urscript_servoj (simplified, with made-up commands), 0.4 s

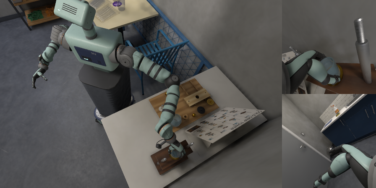R joints -46 37 17 139 67 -16 82, 297 -334 197, 67 73 -10, 69 -67 -28, 81, tips 13 -10 103, 18 89 104, 3 90 105. L joints 13 80 -8 86 61 -88 127, 453 665 197, 33 9 -94, -4 -99 -11, 44, tips 16 -10 105, 17 -66 105, 4 -67 106. Torso joints 291. Base. Camera 628 492 1115, -46 -13 -88, -31 95 3
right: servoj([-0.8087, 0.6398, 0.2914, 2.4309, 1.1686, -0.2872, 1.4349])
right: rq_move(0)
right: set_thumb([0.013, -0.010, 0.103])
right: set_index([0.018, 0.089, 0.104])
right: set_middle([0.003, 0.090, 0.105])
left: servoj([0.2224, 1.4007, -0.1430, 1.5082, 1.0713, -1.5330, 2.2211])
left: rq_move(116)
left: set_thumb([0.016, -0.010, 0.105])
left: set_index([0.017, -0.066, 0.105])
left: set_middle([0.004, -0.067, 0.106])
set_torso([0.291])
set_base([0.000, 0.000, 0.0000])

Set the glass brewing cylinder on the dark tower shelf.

right: servoj([-0.8096, 0.6410, 0.2915, 2.4307, 1.1695, -0.2854, 1.4340])
left: servoj([0.2258, 1.4334, -0.1182, 1.5205, 1.1212, -1.5655, 2.2153])
left: rq_move(91)
left: set_thumb([0.016, -0.004, 0.105])
left: set_index([0.017, -0.073, 0.105])
left: set_middle([0.004, -0.074, 0.106])
set_base([0.000, 0.000, -0.0003])
